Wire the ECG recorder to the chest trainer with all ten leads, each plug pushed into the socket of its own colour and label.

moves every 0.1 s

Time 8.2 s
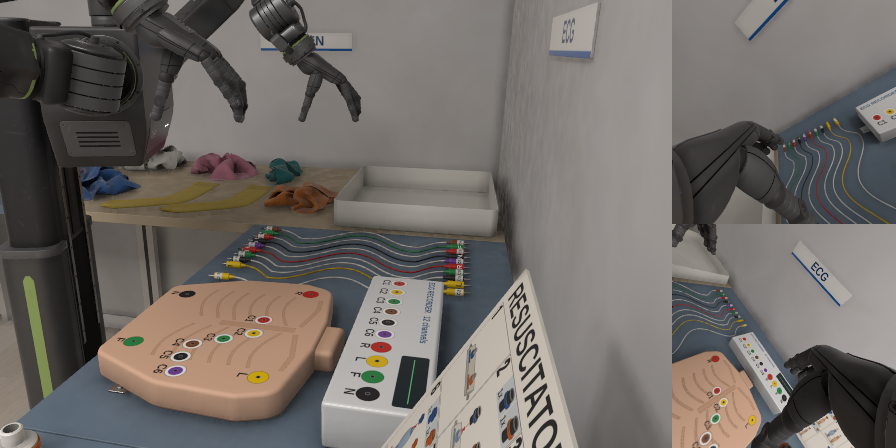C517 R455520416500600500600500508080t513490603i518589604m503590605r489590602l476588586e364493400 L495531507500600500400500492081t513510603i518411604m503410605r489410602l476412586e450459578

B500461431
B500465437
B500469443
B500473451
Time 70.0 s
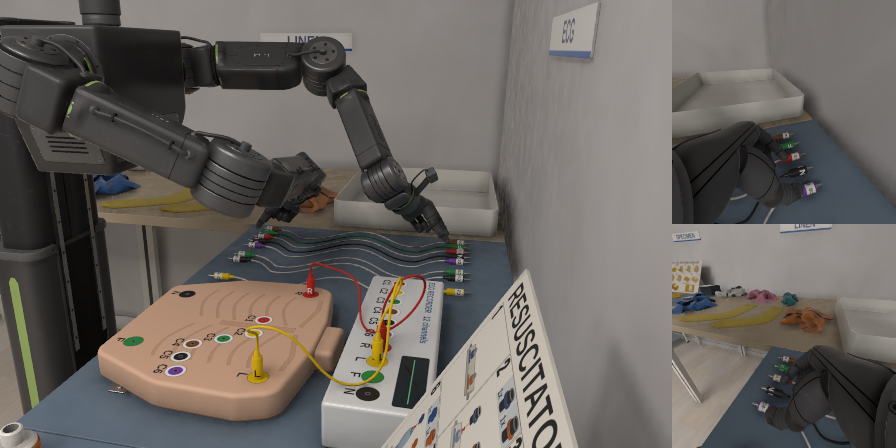C517 R458593541437577513521501598019t512517604i513561605m506537563r491534555l482533550e461545442 L555594524563577487483498402019t513483604i513438605m505463562r492467555l482467550e490510550

R500527507e482533514 L504522496502503496500
R499516503e489518507 L500513498
R499508501
R499502500500500500500 L499502499500500499500
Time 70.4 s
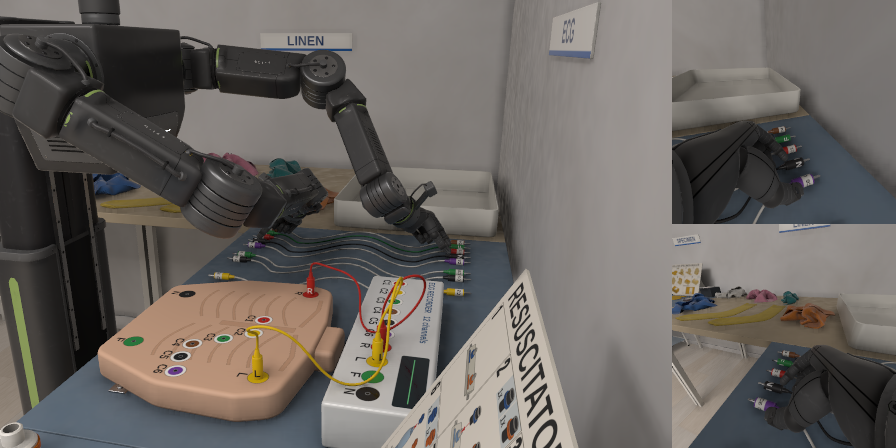C517 R458599542436576514521500598019t512517604i513561605m506537563r491534555l482533550e457553445 L556598523564576487481500402019t513483604i513438605m505463562r492467555l482467550e490516549

hold
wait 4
L499499498
R498499499
hold
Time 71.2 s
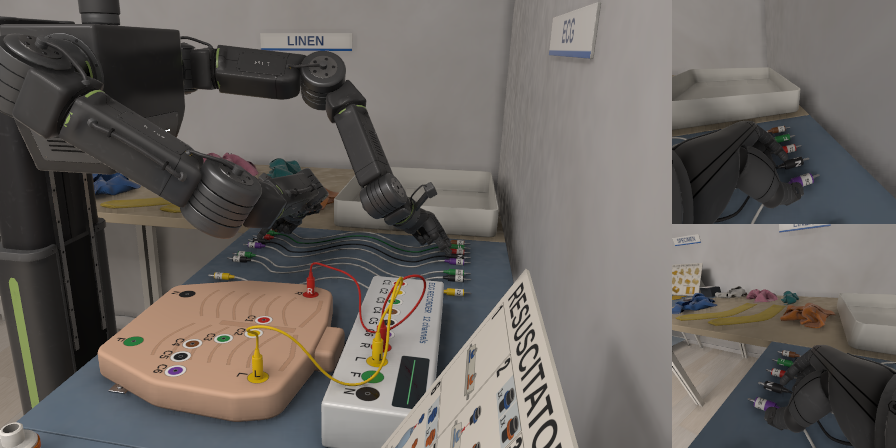C517 R458599542436576513521500598019t512517604i513561605m506537563r491534555l482533550e457553445 L556599523565575487481500402019t513483604i513438605m505463562r492467555l482467550e490517548

hold
hold
R494510500t500503500i500497500e494510502 L503508498500501500500t500497500i500502500e499513498
R490519501t500505500i500495500e488519504 L507516497500502500500t500495500i500504500e497524497
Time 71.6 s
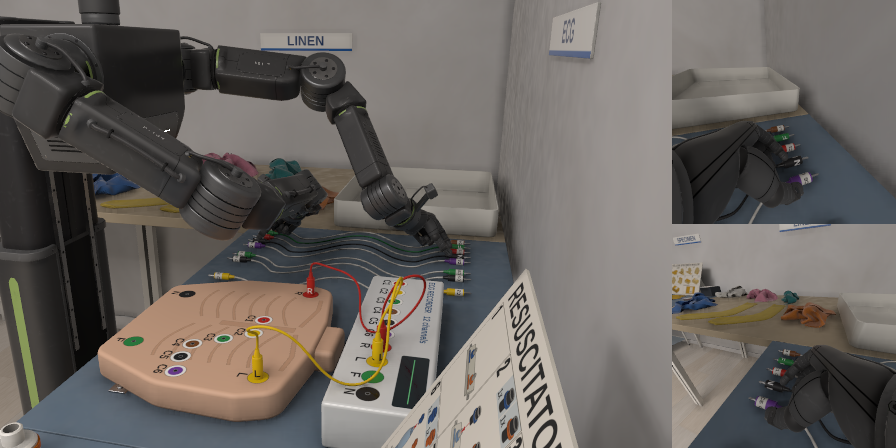C517 R457600542436576513521500598017t513518604i513560605m506537563r491534555l482533550e456553445 L557600522564575487481500402018t513482604i513439605m505463562r492467555l482467550e490518548

R490522501 L507520498
R493519501t500504500i500495500 L503518499t500496500i500504500
R497512500t500504500i500495500 L500511499t500496500i500504500
Rt500504500i500495500 Lt500496500i500504500
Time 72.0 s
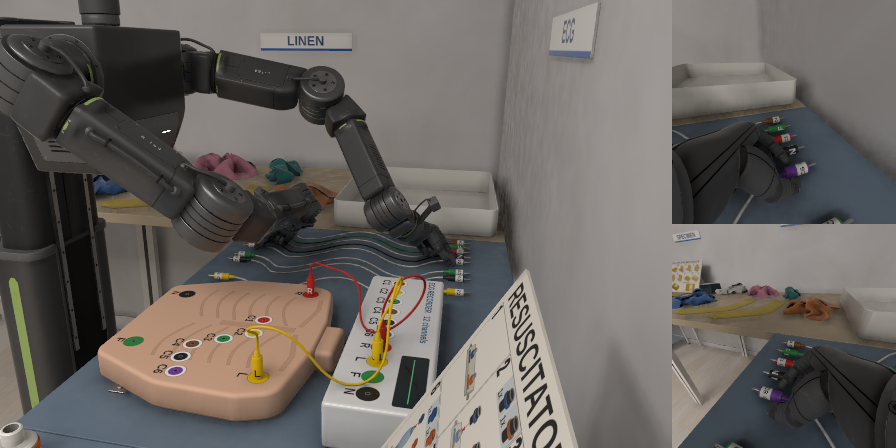C517 R455606543436575514521500598010t513523605i513554605m506537563r491534555l482533550e453559447 L558605522564575486479500402010t513476605i513444605m505463562r492467555l482467550e489524547

R499502499t500504500i501495500 L499501500t500496500i500504500
R499502499t499504500i500495500 Lt499496500i500504500
Rt499505500i500495500 Lt499496500i500504500
Ri500494500 Lt499495500i500505500
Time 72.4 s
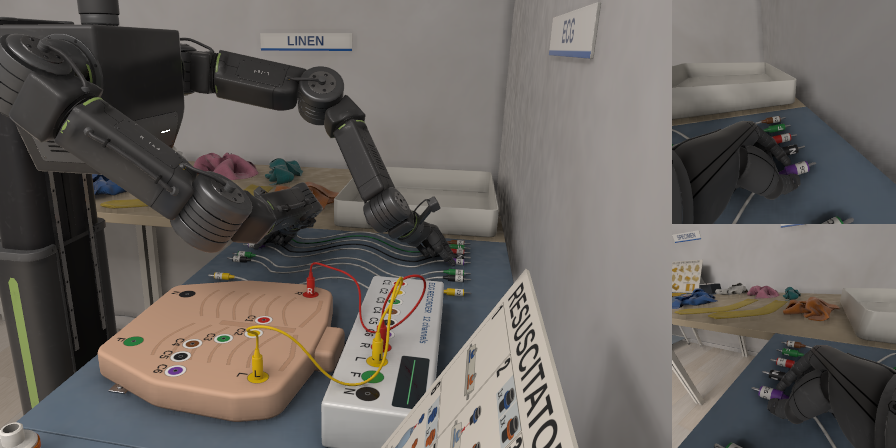C517 R455606543436575514521500598004t514527605i513550606m506537563r491534555l482533550e453559447 L558605522564575486479500402005t514473605i513448605m505463562r492467555l482467550e489525547

Rt499505500i501494500 Lt499495500i500505500
Rt499504498i501495498 Lt499495500i500505500
Rt500512496i502488495m500500498r500500499l500500499 Lt499495498i500506498
Rt501519492i503481491m500500497r500500497l501500498 Lt500487495i502513495m500500498r500500498l500500498
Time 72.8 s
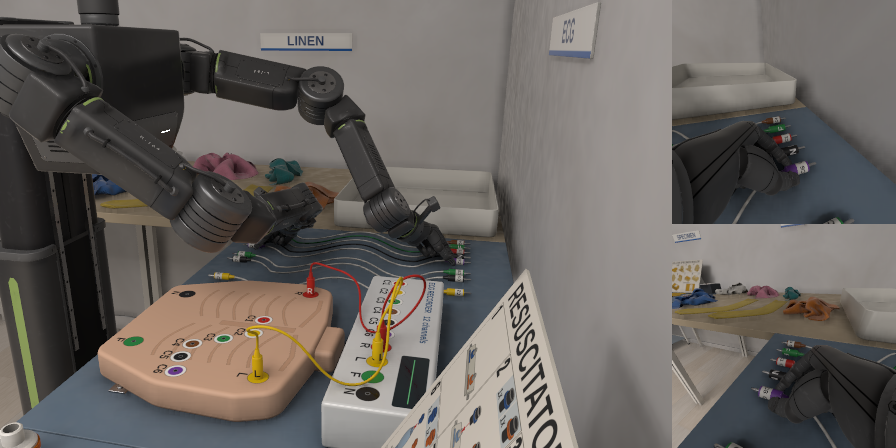C517 R455606543436575514521500598002t514528604i514548606m506537562r491534555l482533549e453559447 L558605522564575486479500402002t514471605i513450606m505463562r492467555l482467550e489525547

Lt501481492i503519492m500500497
Rt500517494i502484493m500500497l501500498 Lt501483493i503516493r500500497l501500498
R499500499t500515495i502485494m500500497r500500498l501500498 L499500500t501484494i503515494m500500497l501500498
R500499499t500514495i502486494r500500498 L499498500t500485495r500500498
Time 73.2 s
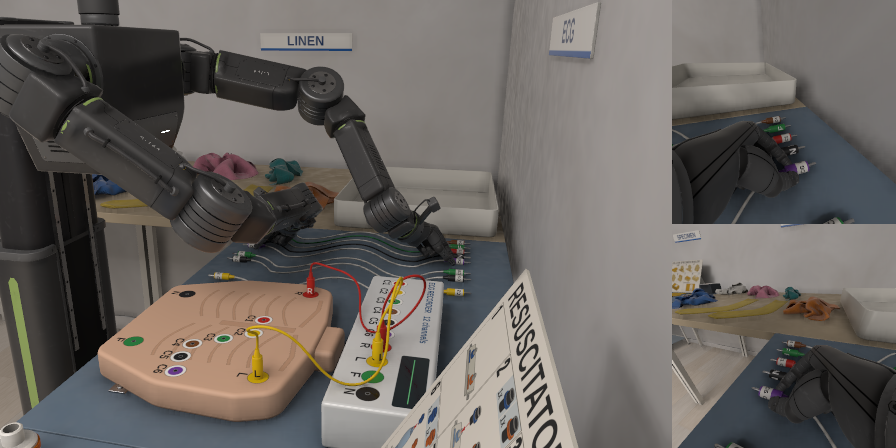C517 R455606543436575514521500598001t514528604i514548605m506537558r492534552l483533547e453559447 L558606522564575486479500402001t514470604i514450605m505463559r492467552l483467547e489525547

R500496499i502487495m500500497r500500498l500500498 L499494500t500486495i502514495m500500497r500500498l500500498
R499489499t500513496r500500498l500500498 L499488499t500488496i501511496r500500498l500500498
R498478498t500511497i502489496m500500497r500500498 L499477499t500492498i500507498m500500497r500500498
R498464496t500507498i501493498r500501498l500501498 L499464498t501494498i501506498r500499498l500499498
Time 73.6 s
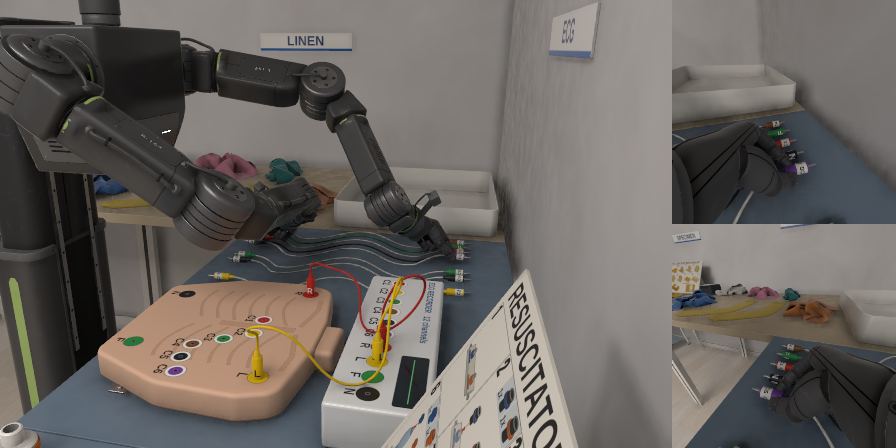C517 R455602542436576514521500598002t513528605i513548605m506537555r492534549l482533545e454558446 L558601522564575486479500402002t513471605i513450606m505463556r492467550l482467545e489522548

R499450489500499497500t500506498i501494498l500501499 L497452496498497502500l500499499
R500438479500498493500t500508498i501493498 L493443494493492505500i501506498
R501434467500497488500i501491497r500501500e518460460 L488440490488486509500t501492498i501507498r499499500
R502435456500496484500t501510497i502490497m500501499r500501499 L483443486484481512500t501491497i501509497e499462506
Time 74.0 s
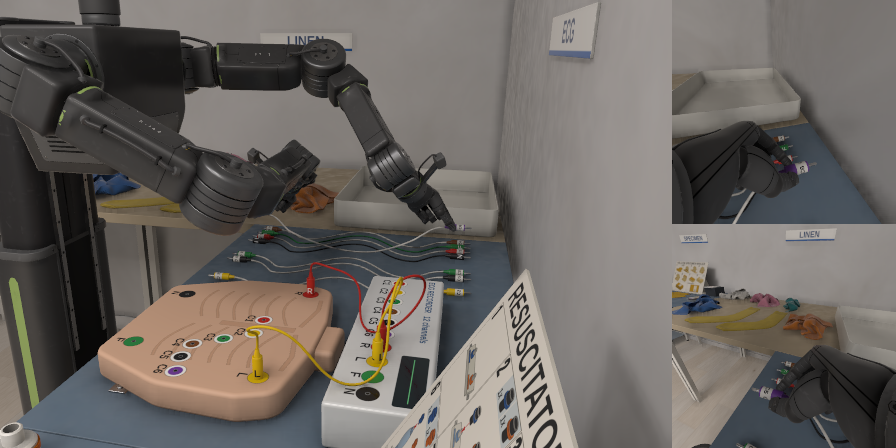C517 R456583536443581513519498598002t513528605i513549606m506537554r492535548l482534544e459549437 L556584520561578486489490401002t513471604i514450606m505463555r492466549l482466544e490511553

R502441446500495481500t501511497i502489496l500501499 L480449480481478514500t501490497i501510497r500499499l500500499e497462498
R502448438500494479500t501512496i502488496 L478456475479476515500t501489496i501511496m500499499e496463489
R502455433500494478500t501513496i502488495m500500499r500501499 L477463471478475516500t502488496i502512496m500499498l500499499e496468483
R502462429500494478500 L477468468478475516500i502513495r500499499e495473481
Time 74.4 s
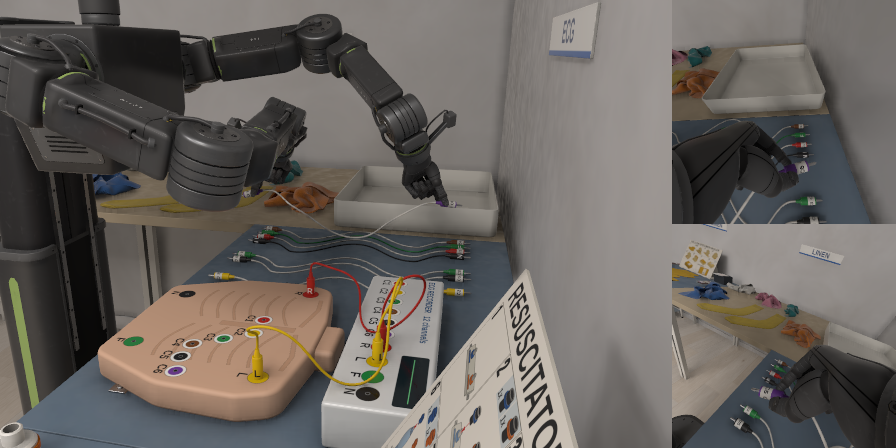C517 R458567516463592511513494599002t513528605i514548606m506538553r492536547l482535543e460535418 L550571513553583482518469407001t514470604i514450606m505462554r492465548l482465543e489498552

R503468426500494479500 L477473465478475516500e495479480
R503473424499494479500 L477477462478475516500r499499499e496486480
R503478423499495479500 L478481460478475516500e498495482
R503482424499495479500 L479484458478475516500e500504484
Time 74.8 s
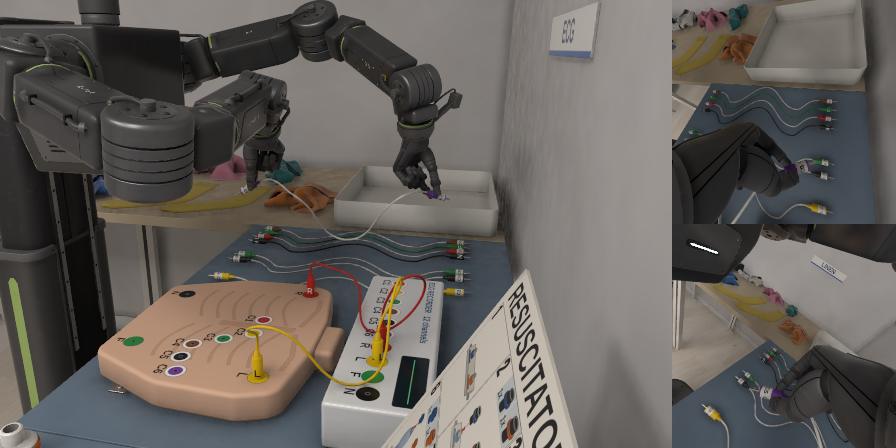C517 R461558492485598510506491599002t513528604i514548605m506538553r492536547l482535543e449527397 L543564500544586475548454426002t514470604i513450605m505462553r491464547l482465543e487492546

R502487433499495481500 L482488463480478514500e501507488
R502492449499496486500 L486492471484484511500
R501496467499497491500 L491496481490489507500
R501498483 L495498491
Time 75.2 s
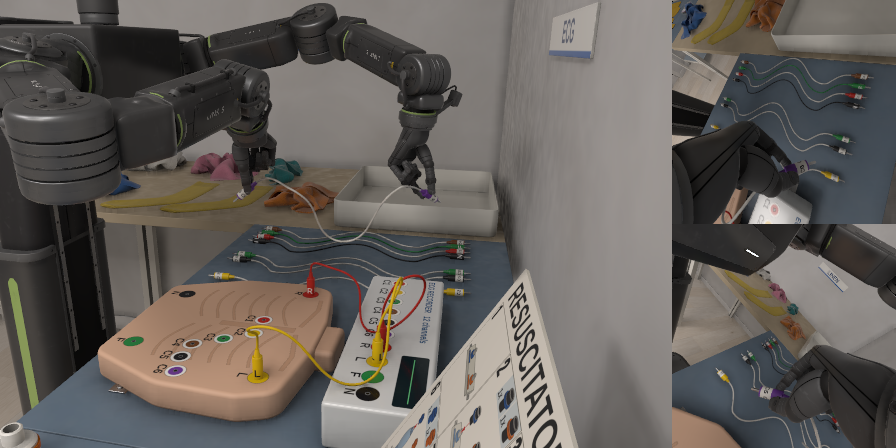C517 R462556476500600509500491600002t513528604i514548605m506538553r492536547l482535543e434523383 L538561491540586469566450444002t514470604i513450605m505462553r491464547l482465543e488494543

Rt502511497i501490497 Lt500491497i501508497
Rt502507498i501493498 Lt500494499i501505499m500500501
Rt501506498i500494498m500500501r500499501l500500501 L499499501499500500500m500501502r500501501l500501501
Rt501505498m500500502r500499502l500499501 Li501506498r500501502
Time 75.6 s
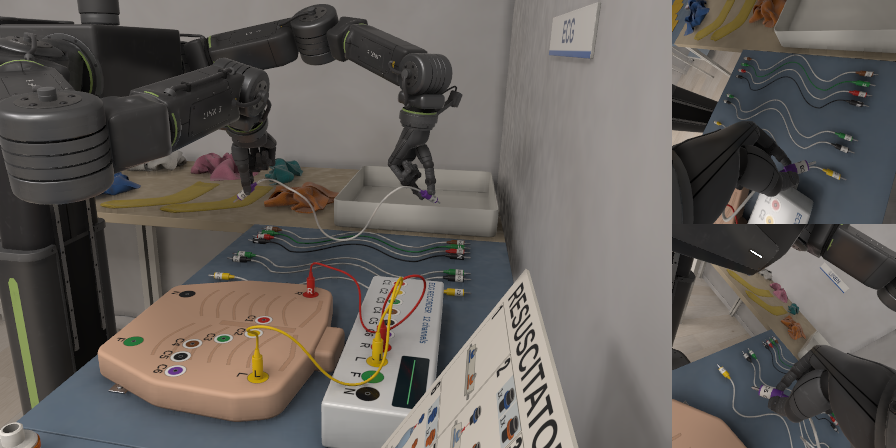C517 R463556474501600509500491600002t514528605i513549606m506538553r492536548l482535543e433523381 L538561490539586468567449446002t514470605i513449606m505463554r491464548l482465544e488494542

Rm500499503l501499502 Li501507498m500501502l501501502
R499500501
L499500502
R499501502
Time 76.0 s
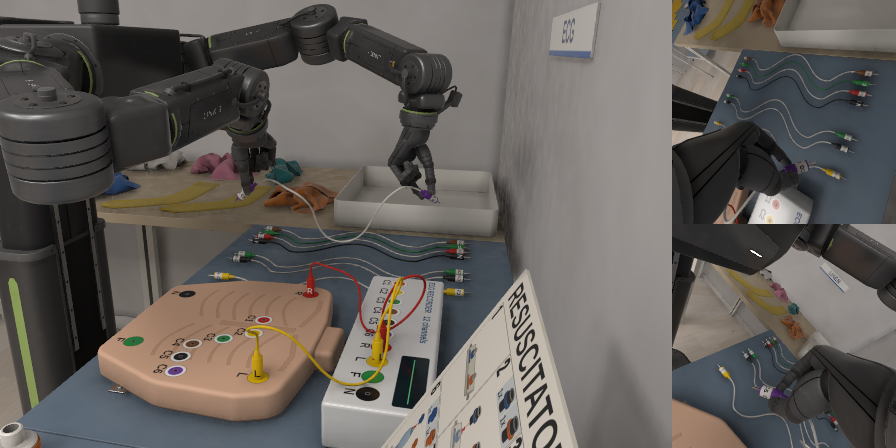C517 R463556474501600509500491600002t514528604i513549606m506537556r492535549l482534545e433523381 L538561490539586468567449446002t514471605i513449606m505463555r491465549l482466545e488494543

hold
R499500502
hold
hold
B500502495
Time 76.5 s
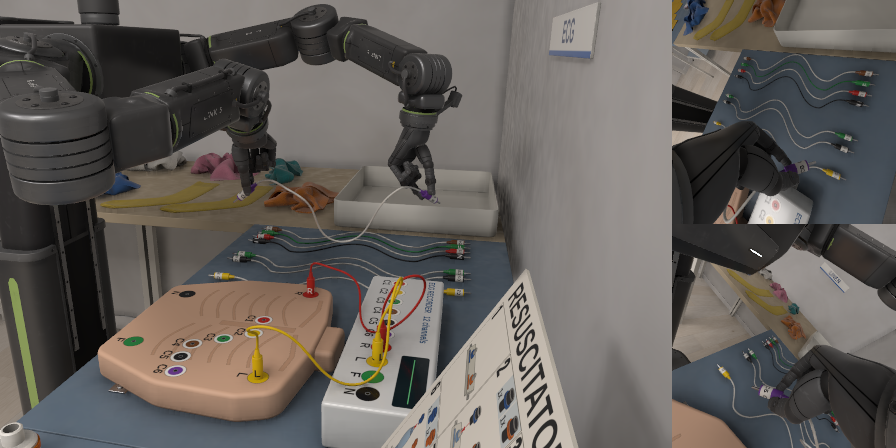C517 R463556475501600509500491600002t514528604i513549606m506537556r492535549l482534545e433523382 L538561490539586468567449446002t514471605i513449606m505463556r491465549l482466545e488494543

B499506482
B499512465
L498499502 B498517450
B498520442
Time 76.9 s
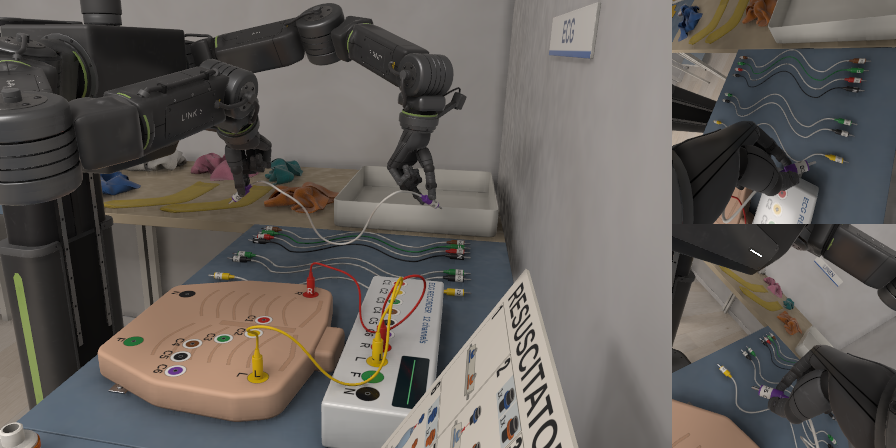C517 R460556472502600509509491599002t514528604i513549606m506537556r492535549l482534545e422523382 L537561480536586464561449439002t514471605i513449606m505463556r491465549l482466545e492494538

B498520441
B499517448
B499513462
B499507480
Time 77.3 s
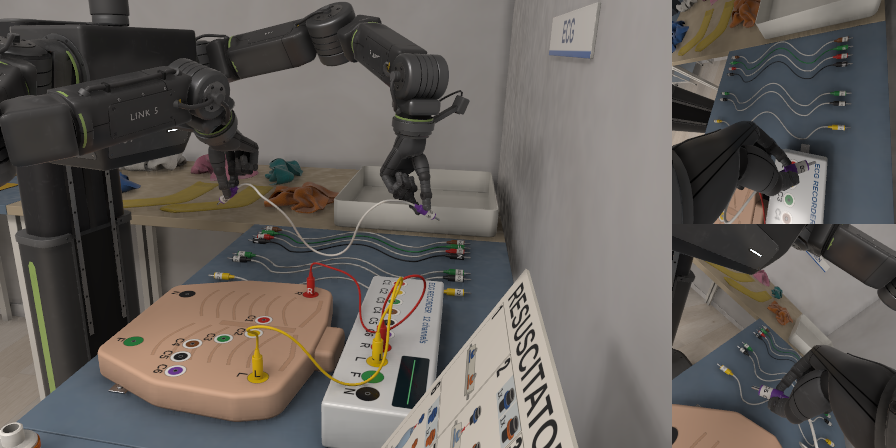C517 R456556469503600508525491597002t514528604i513549606m506537556r492535549l482534545e404523386 L533561465530586459551449431002t514471605i513449606m505463556r491465549l482466545e497494528

Rt499506499r500500501
hold
hold
hold
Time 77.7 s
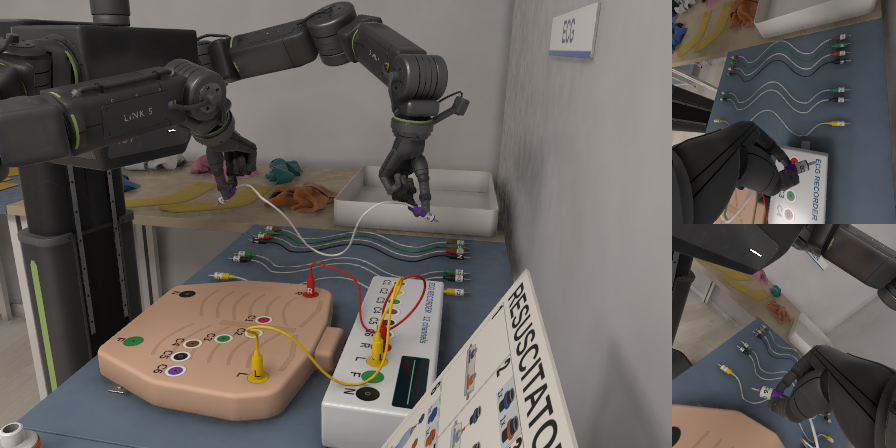C517 R456556468503600508526491596002t513527605i513549605m506537556r492535550l482534545e403523386 L533561464530586459550449430002t514471605i513449606m505463556r491465549l482466545e498494528

hold
R499499500 L499499501
R498497493499500498500 L496497497498498502500
R496495482498499494500 L493494491495494505500
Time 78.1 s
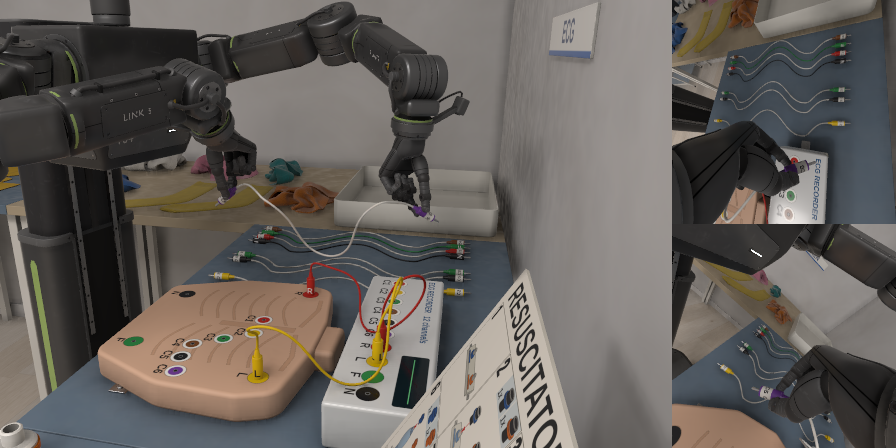C517 R456556468504600508525491596002t513527605i513549605m506537556r492535550l482534545e402523386 L533561463529586458551449431002t514471605i513449606m505463556r491465549l482466545e497494528

R492495463497498489500 L486493481491488510500e497502492
R488497446496497484500 L480494471487482515500e497506487
R486500433495496481500 L475496462484478518500
R485504427494495479500t501507498i501494498 L474498458483475520500t502493498
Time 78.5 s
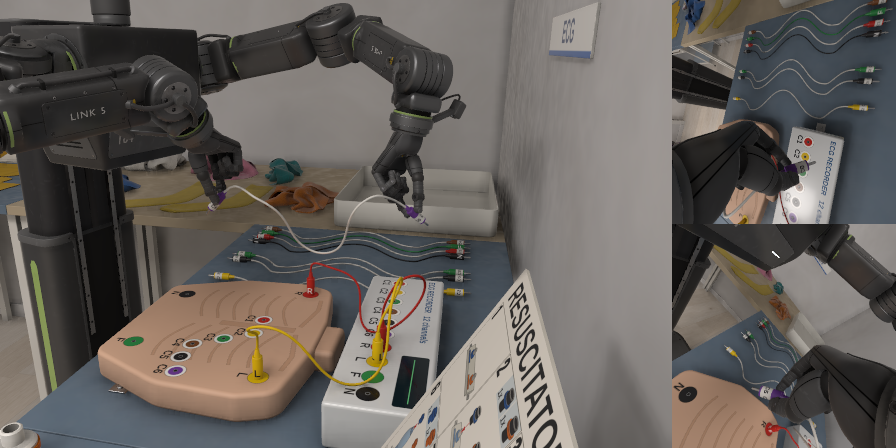C517 R454555452519598505521490597002t513527605i513549605m506537556r492535550l482534545e385521382 L528559455525584453568450447002t514471605i513449606m505463556r491465549l482466545e497495525

R485508426493495478500t501509498i501493498r499500499 L476501456482474522500t502492497i501508497
R486512428493495478500t501510497i501491497m500501499l500500499 L478503456481474523500t501491497i501510497m500499499r500500499l500500499
R487517430492495477500t501511497i501490497m500501498r500501498 L481506457481473523500t500490496i501511496r500499498
R488522434492494477500t501511496i502488496l500501498 L483510458480473523500t501489496i502512496m500499498l500500498
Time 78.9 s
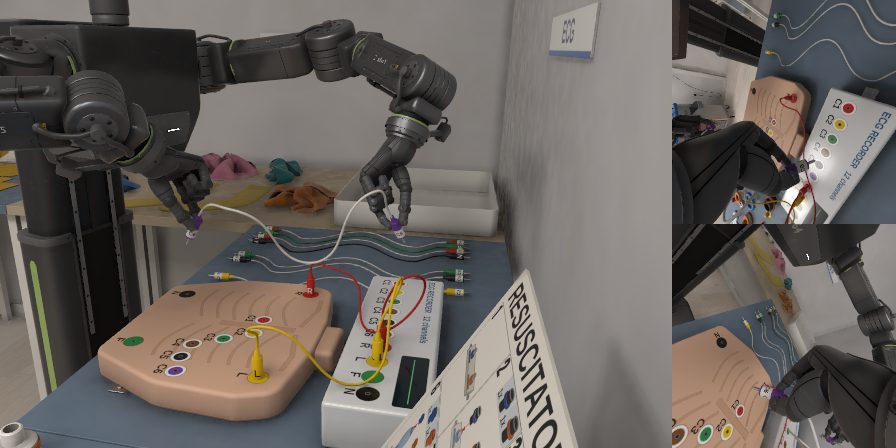C517 R450558429542591502514492599002t514528605i513549606m506537555r491535549l482534545e361516384 L520560440521579443590461480001t514470605i513450605m505463555r491465549l482466544e497503521

R489527439492494477500t501512496i502487495m500500498r500501498 L486514459480473523500t501488496i502513496l500499499
R491533445492495477500 L489519461480473522500l500499499
R494539453492495477500 L493525465481474522500m500500499r500500499
R496544462493496479500 L496531471483476520500
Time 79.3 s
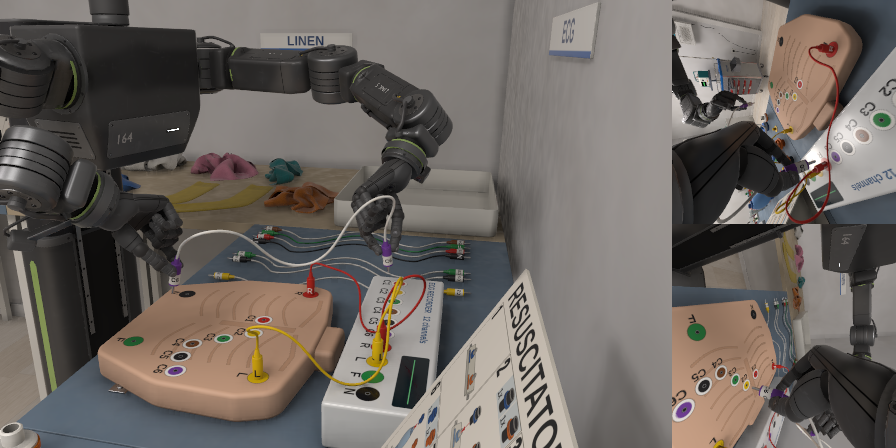C517 R449568410564577499506496600001t514528604i513548605m506537553r492536547l482535543e351512387 L517565426521571433598484514001t515470605i513450606m505462553r491464547l481465543e497514520

R497546474494497484500 L499535480487482515500
R498544485495498490500 L500536489491488509500
R498535493 L500531496
R499525498 L499523499498497502500t500491497i502509497
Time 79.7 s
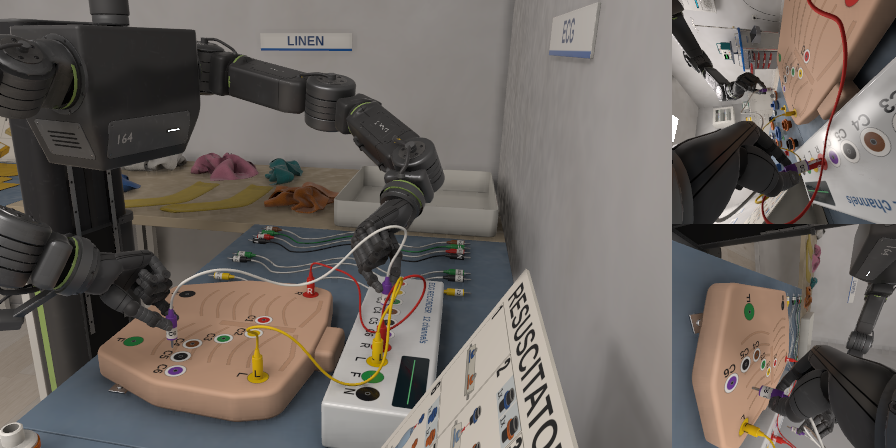C517 R448581403574567498503500600001t514528605i513548605m506537553r492536547l482535543e352515387 L517576420523566428595500530001t515470605i513450606m505462553r491464547l481465543e494526519

R499514501t502510497i502490497 L499513501t499494498i501506498m500500501r500500501
Rt501507498i501493498 Lm500500502l501501501
Rt501505498i501495498m500500501r500500501l500500501 Lr500501502l501501502
Ri501494498m500500502r500499502l500499501 Lm500501502
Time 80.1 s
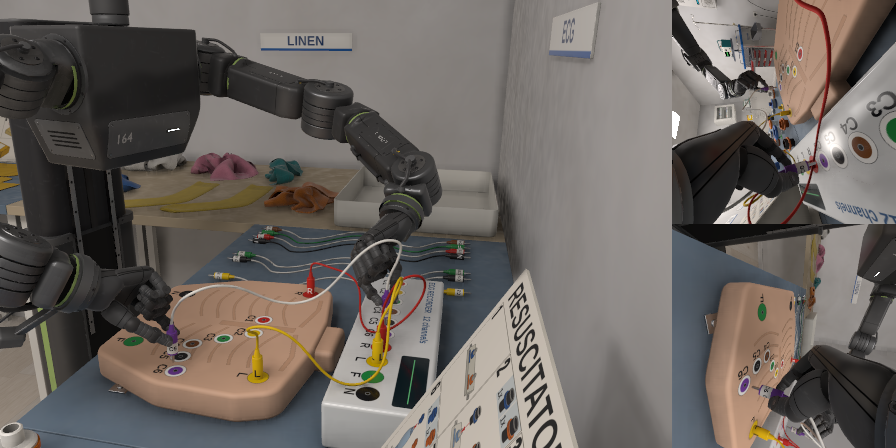C517 R448585402575567498503501600002t514528605i513549606m506537553r492536547l482535543e353517386 L517580420523566428595501532002t514471605i513450606m505462554r491464548l482466544e493529518

Rl500499502
Rm500500502
hold
hold
R500498501
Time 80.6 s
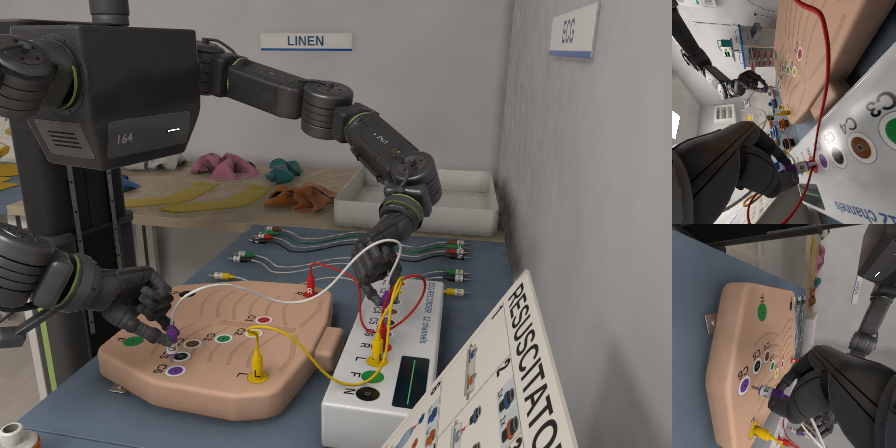C517 R448585402575567498503501600002t514528604i514549606m506537556r492535549l482534545e353517386 L517580420523566428595501532002t513471604i513450606m505463555r492465549l482466545e493529518

hold
hold
hold
R499503501501500497500 L498503501498500499500
R499506501501500494500 L498506501497500498500
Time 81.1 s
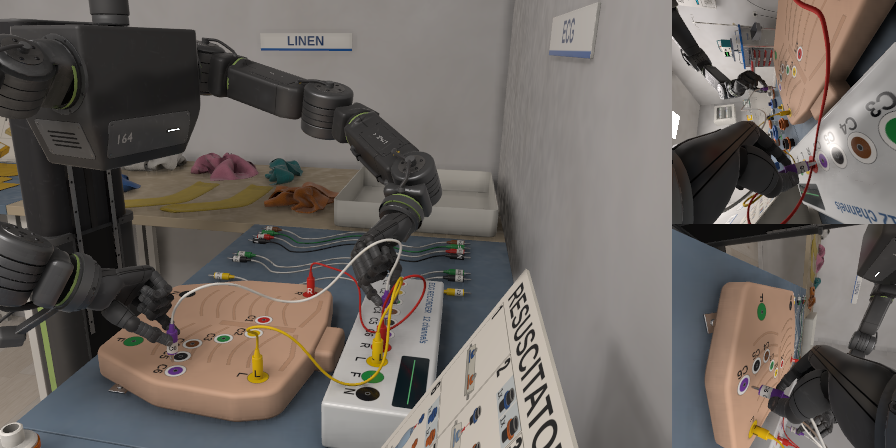C517 R448585402575566498503500600002t514528604i514549606m506537556r492535549l482534545e353517386 L517580420523566428595501532002t513471604i513450606m505463555r492465549l482466545e493529518

R499508501501500494500 L498508501497500498500
R499507501 L499506501
R500505501 L499505502
R499504502 L499504502
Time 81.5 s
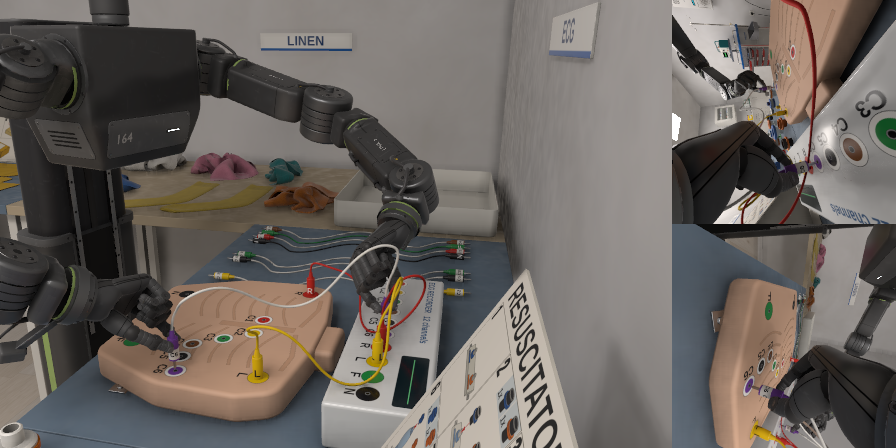C517 R448587402578562499502499600002t514528604i514549606m506537556r492535549l482534545e354518386 L517583420524563427595500531002t513471604i513450606m505463555r492465549l482466545e493531518

R499503502 L499503502
R499503501 L499502502
R500502501 L499501501
hold
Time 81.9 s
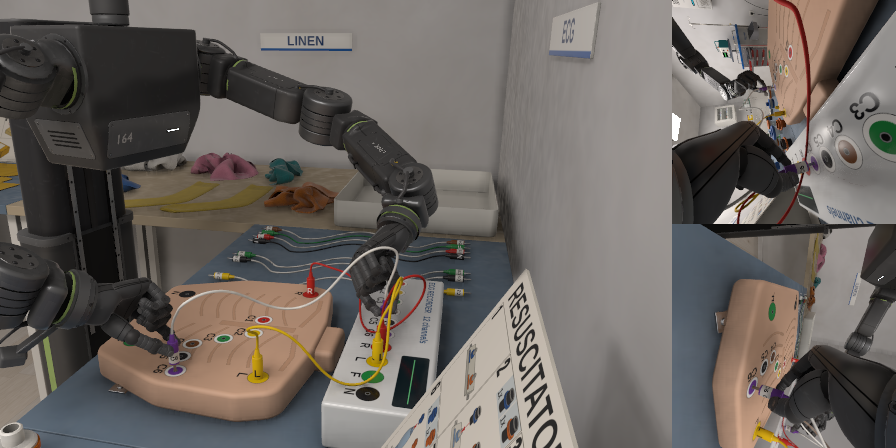C517 R448589402578562498503499600002t514528604i514549606m506537556r492535549l482534545e354519386 L517584420524563427595500532002t513471604i513450606m505463555r492465549l482466545e492532518

Lt501494499m500500501r500500501
hold
hold
hold
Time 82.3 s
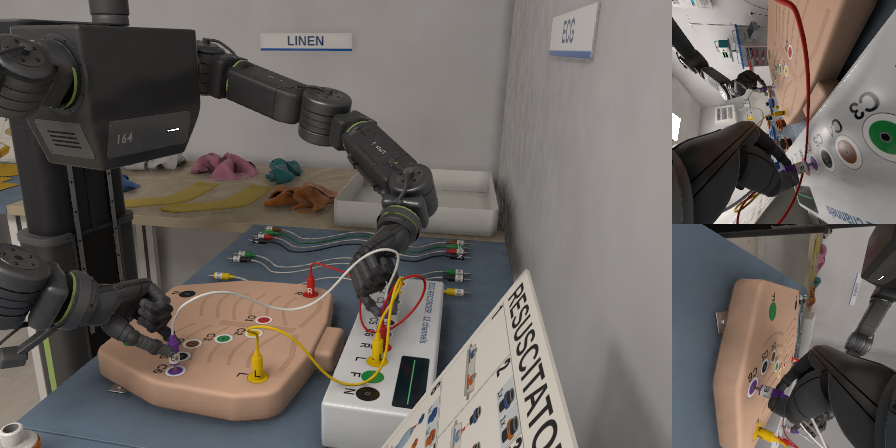C517 R448589402578562498503499600002t514528604i514549606m506537556r492535549l482534545e354519386 L517584420524563427595500532002t513471605i513450606m505463556r492465550l482466545e492532518

Rt500507498i501492497r500500501 Lt502492497i501508497
Rt500512496i502487495r499500500 L499500502t502487495i502513495m500500499r500500499
R500502501t500515495i502485494m500500499r500500499l500501499 L499502502t503484494i503515494m500499498r500499498l500500499
R500503501t501515495m500500498r500501498 L500504502
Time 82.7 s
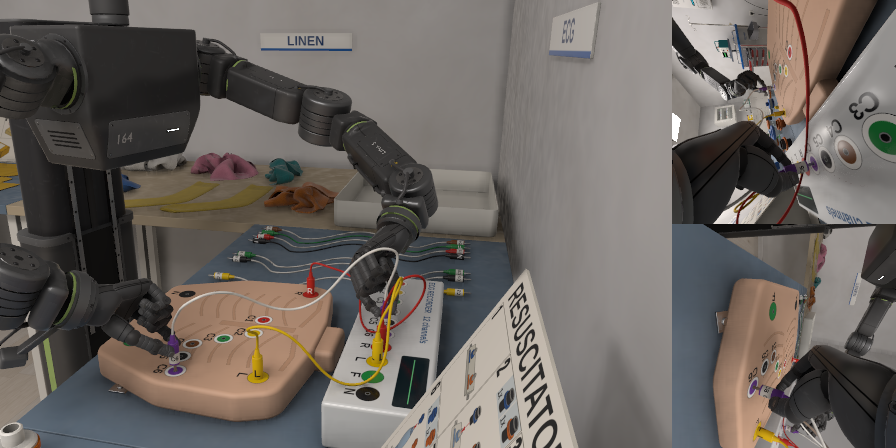C517 R449589402578562498503499600002t514528604i513548605m506537556r491535549l482534545e354519386 L516584420524563427595500532001t514470604i513450605m505463555r492465549l482466545e492532518

R500505501l500501498 L500505502t502485495m500499498r500499498l500499498
R500506500t502516495i503483494m500500498r500501498 L501506501t502482493i502518492
R500507500t503519493i504480492 L501506501t503479491i503521490
R500507499t504522491i505477489 L501506501t504476489i505524488m500500499
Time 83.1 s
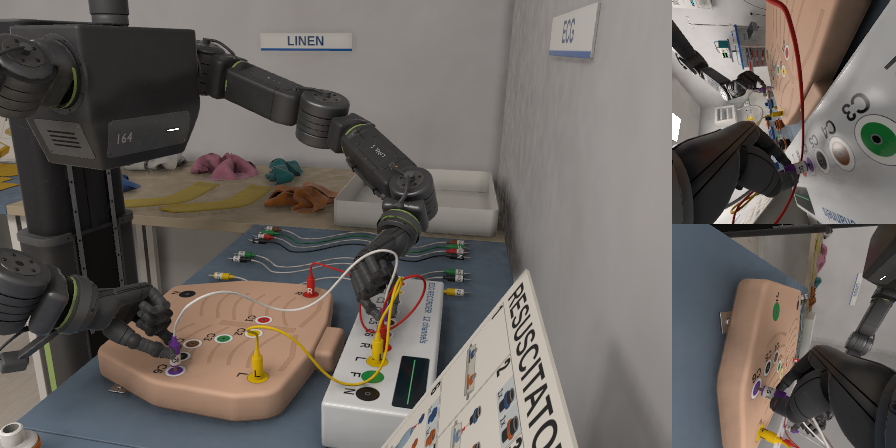C517 R449590402578562499503499600001t513529604i513548606m506538553r491536547l481535543e355520386 L517585420524563426595500531001t513470604i513451605m505462554r492464547l482465543e491533516

Rt504525489i505474487 L501505501t504473487i505526486
Rt504528487i506472484 Lt505471485i506529484
Rt505530485i507470482 Lt505470484i506530483
hold
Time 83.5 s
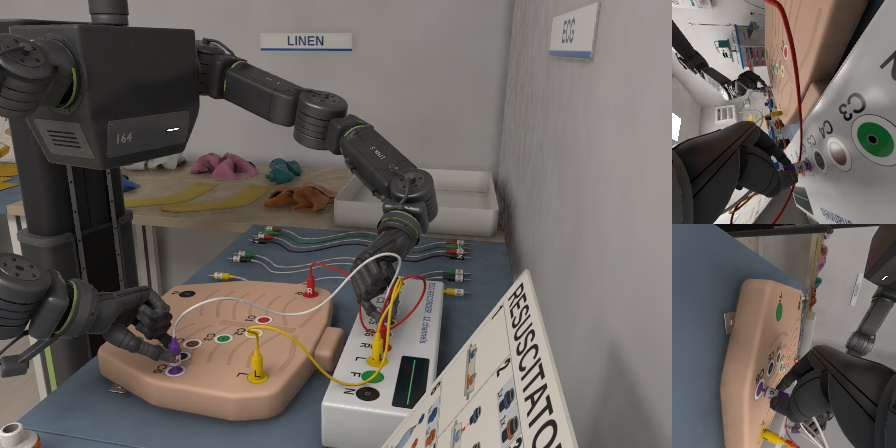C517 R448591402579562499502499600001t513529604i513548605m506537553r491536547l481535543e355520386 L517586420524563426595500531000t513469604i513451605m505462553r492464547l482465543e490533516

hold
hold
hold
hold
hold
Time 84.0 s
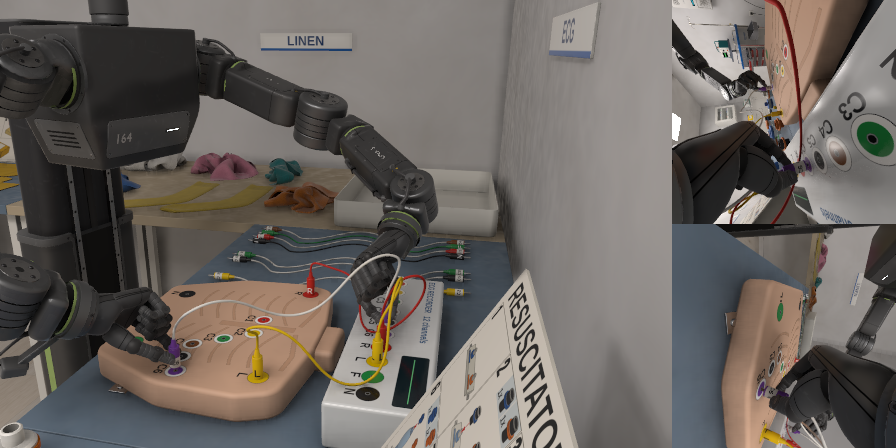C517 R448592402578562499503499600001t513529604i513548605m506537553r491536547l481535543e355520386 L517586420524563426595500531000t513469604i513450605m505462553r492464547l482465543e490533516

hold
R500499501t503519492i504481491 L500501502500500500500t504481493i504519492
R500498501t500503499i500497499 L499499501t501497499i501504499
R501496502t500499500i500501500 L498495501t500501500i500499500
R501494502t500498500i500501500 L497492500t500501500i500498500
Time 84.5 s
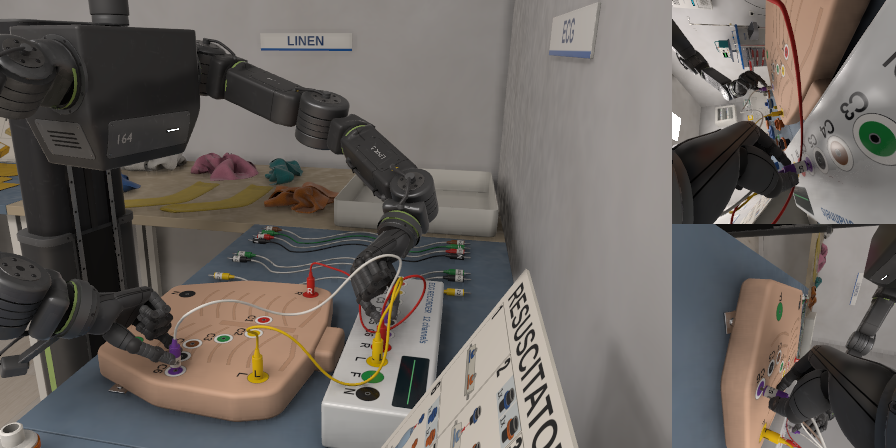C517 R449591402578562499503499600003t514528604i513550606m506537553r491536547l481535543e355520386 L517586419524563426595500531003t513471604i513449606m505462553r492464547l482465543e491533516

R501491502t500498500i500501500 L497489501t500501500i500498500
R500488502t500498500i500502500 L498488501t500502500i500498500
R499488502t499496500i499505499m500500502r500499502l500499502 L498491502t500503499i500497500
R499489502t499497500i499504499m500498504r500498503 Li500498500
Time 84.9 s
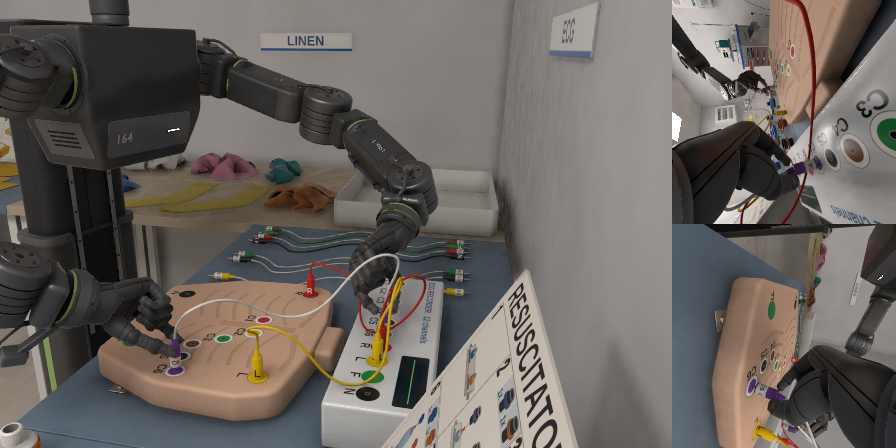C517 R449588402578562498503499600008t513524604i513553605m506537554r492536548l481535544e354519386 L516583419524563426595500531007t513474604i513446605m505462553r492464547l482465543e492531518

R500492501t499499500m499499506r500498505l501498505 Lt500503500i500499500m500500502r500501502l500500501
Rm499500503r500500504l501500503 Lm500500504r500501503l500501503
Rm500500502r500500502l500500503 Lm500501504
Ri500499500m500500502r500500502l500500501 Lm500501506r500501505l501502504
